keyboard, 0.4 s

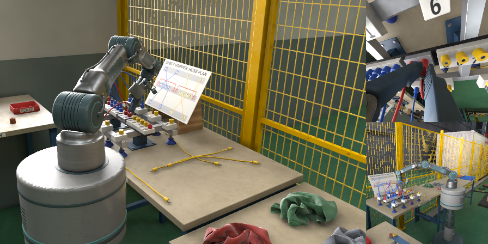R -240 595 1794, -40 91 -7, 8 -5 -100, 11. Base. Camera 1599, 1 34 94, 100 -4 0

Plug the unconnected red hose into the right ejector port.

> a1 f12 x11
